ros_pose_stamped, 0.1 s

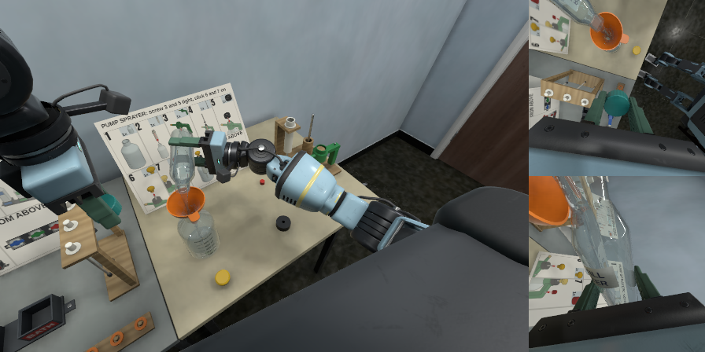R 627 -14 1006, 48 88 2, -8 2 100, 55. L 414 101 1108, 2 -2 -100, -97 -23 -1, 37. Base. Head -24 47. Camera 145 -32 1386, 62 -28 -74, -41 -91 0
right_pose: {position: {x: 0.6273, y: -0.0137, z: 1.0061}, orientation: {x: 0.147, y: 0.683, z: 0.685, w: 0.205}}
right_gripper: {position: 0.0551}
left_pose: {position: {x: 0.4140, y: 0.1007, z: 1.1082}, orientation: {x: 0.785, y: -0.619, z: 0.012, w: 0.001}}
left_gripper: {position: 0.0374}
base: {forward: 0.0000, left: 0.0000, turn_left: 0.000}
head: {pan: -0.422, tilt: 0.829}

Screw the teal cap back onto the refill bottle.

right_pose: {position: {x: 0.6271, y: -0.0137, z: 1.0072}, orientation: {x: 0.144, y: 0.681, z: 0.688, w: 0.208}}
right_gripper: {position: 0.0456}
left_pose: {position: {x: 0.4139, y: 0.1007, z: 1.1083}, orientation: {x: 0.785, y: -0.619, z: 0.012, w: 0.001}}
left_gripper: {position: 0.0003}
head: {pan: -0.421, tilt: 0.829}
